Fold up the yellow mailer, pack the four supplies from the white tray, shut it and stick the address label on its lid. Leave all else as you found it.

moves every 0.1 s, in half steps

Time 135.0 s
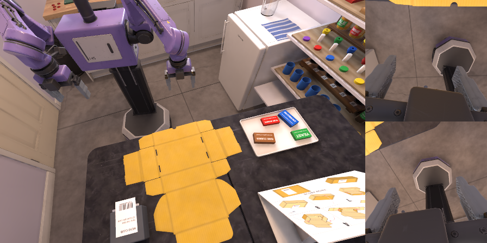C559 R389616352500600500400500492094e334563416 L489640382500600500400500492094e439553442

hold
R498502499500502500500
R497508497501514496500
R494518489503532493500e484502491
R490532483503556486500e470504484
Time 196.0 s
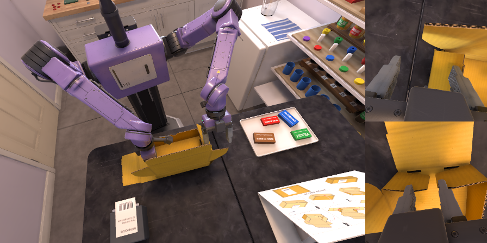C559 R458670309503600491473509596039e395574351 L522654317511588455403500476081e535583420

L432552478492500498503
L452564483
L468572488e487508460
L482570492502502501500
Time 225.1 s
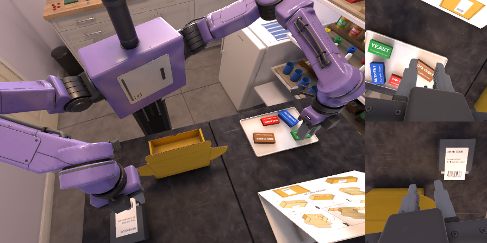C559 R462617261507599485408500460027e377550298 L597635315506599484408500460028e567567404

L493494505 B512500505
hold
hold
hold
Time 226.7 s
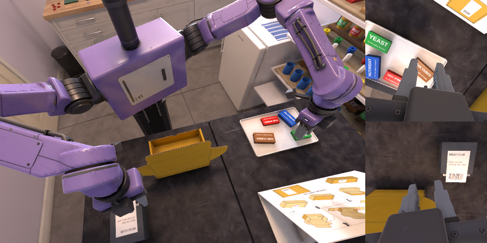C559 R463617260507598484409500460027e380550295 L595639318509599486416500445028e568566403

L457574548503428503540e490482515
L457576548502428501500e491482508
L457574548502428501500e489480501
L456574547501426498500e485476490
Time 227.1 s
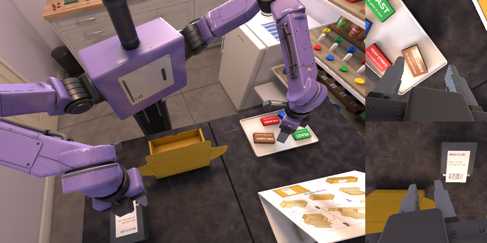C559 R463616260507598484409500460027e380550295 L588652326513599492447500415068e567563405

L456574547500426497500
L455574548500428497500
L459570546498432496500
L470548532500452497500
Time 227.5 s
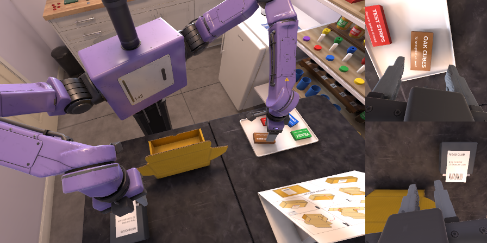C559 R463617260507598484409500460027e380550295 L580665334517599498487500401068e563558400

hold
L496506505500492500500
hold
hold
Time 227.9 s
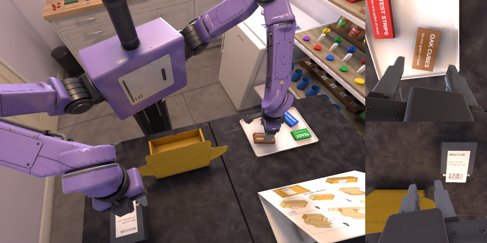C559 R463617260507598484409500460027e380550295 L579667335518598499493500400068e561557398

L507540501e514524486
L513578500500498500500e523542467
L514596502
L516582500
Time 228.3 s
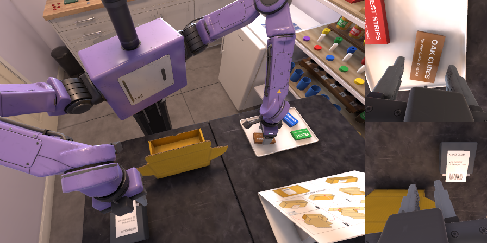C559 R463617260507598484409500460027e380550295 L581678335517598500494501400068e564562393

L511558499
L507538501
L502520501
L502508501500500500470
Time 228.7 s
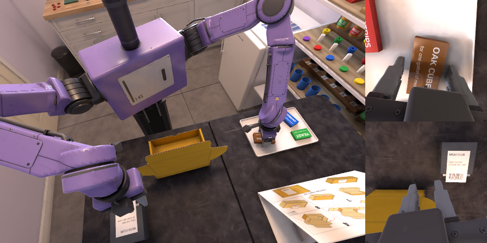C559 R463616260507598484409500460027e380550295 L582685335518598499494500400066e565566389

L500502500
hold
hold
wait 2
L500494500500500500490
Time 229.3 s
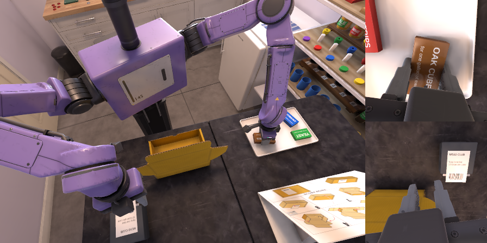C559 R463617260507598484409500460027e380550295 L582685335518598500495501400046e565566389

L494464500e496482523
L487430500e489464541
L482402500
L480400502500500500500
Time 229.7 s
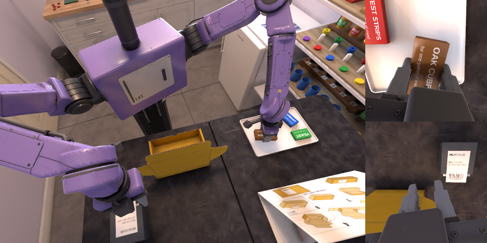C559 R463617260507599484409500460027e380550295 L581673335518598499494500400046e564561394

L486428501
L492462501
hold
hold
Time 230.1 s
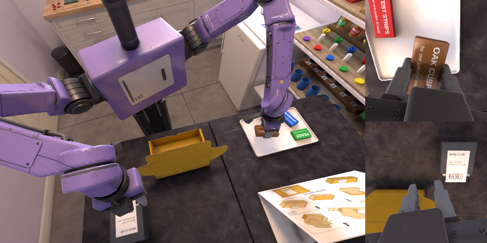C559 R463617260507598484409500460027e380550295 L579666335518598499495500400046e561557398

hold
hold
hold
L451484490502518501500e493490505
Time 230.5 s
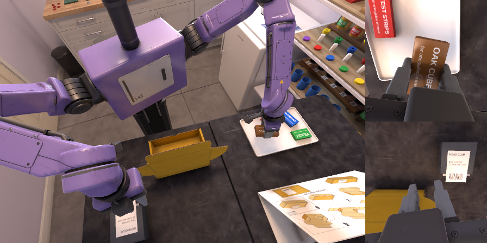C559 R463616260507598484409500460027e380550295 L579666335517598499494500400046e561556398

L402470480500536503500e482478503
L361458473502548504500e473468498
L348456472502552504500e471468491
L348462472502552504500e470474483
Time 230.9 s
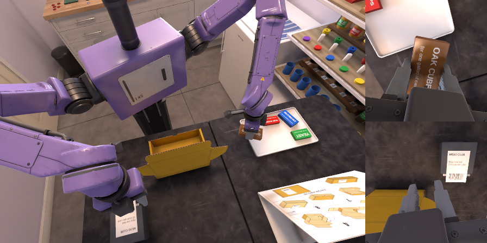C559 R463616260507598484409500460027e380550295 L560661332516599496471501404046e557552398

L350470474502552504500e471478473
L350478474500552503500e470480462
L347486474500552503500e466484450
L343494476500552503500e460486438
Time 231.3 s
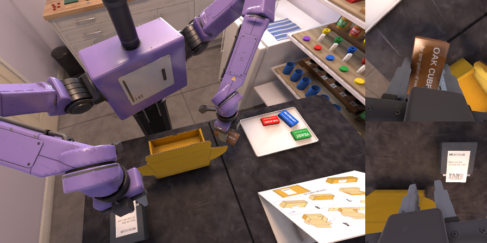C559 R463617260507598484409500460027e380550295 L531656327513599492440501420046e551548392

L340498476500554503500e455492429
L339502475497554503500e451494422
L340504473497554503500e445500420
L344508474497552503500e437504419
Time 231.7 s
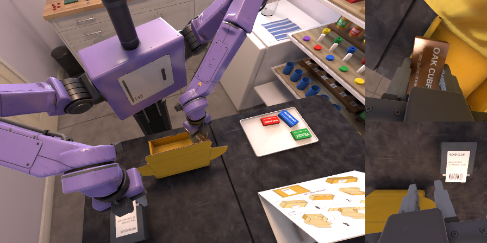C559 R463617260507598484409500460027e380550295 L504656323509599488418501442046e542546379

L349512475497552500500e433512418
L354532472497552500500e427524410
L365556471497550500500e422538403
L399588471497538500500e426552404
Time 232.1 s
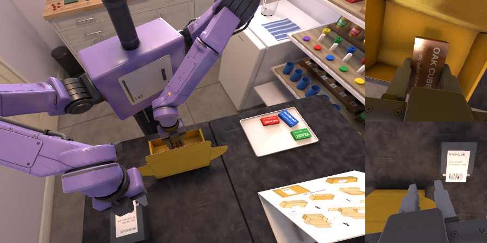C559 R463616260507598484409500460027e380550295 L480663319506599485405501469046e529550364

L439606473496524502500e436560415
L477606478
L496590483
L502568488499502502500e487548463
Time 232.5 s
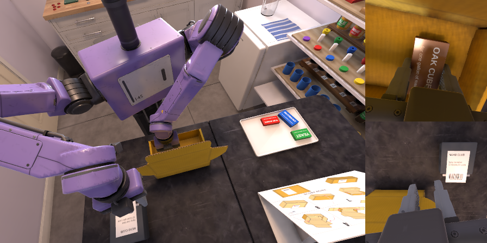C559 R463617260507598484409500460027e380550295 L475680316504599484403500476046e519559351

L502552491e507548470
L500532494e514538480
hold
L501504498
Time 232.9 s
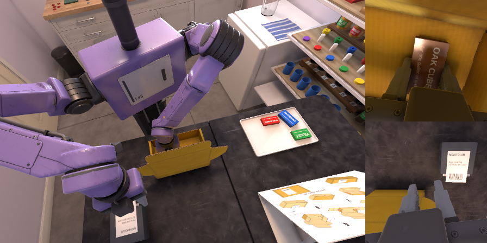C559 R463617260507598484409500460027e380550295 L475685315504599483403500476046e520566347

hold
hold
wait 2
L503502500
hold
